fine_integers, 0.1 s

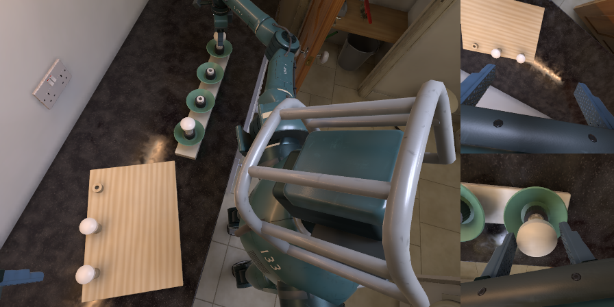R 113 -777 138, -2 -2 -100, -5 -100 2, 60. L 447 102 546, 0 0 -100, 0 100 0, 110. Base. Camera 227 49 903, -11 -38 -92, -99 12 7
11263,-77665,13809,31199,-756,-280,5966,44669,10208,54578,-19,31400,-23,11000,0,0,0

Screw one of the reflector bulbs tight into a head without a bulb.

11302,-77702,13797,31003,4095,-321,5966,44691,10171,54579,-13,31403,-15,11000,-17,10,-1
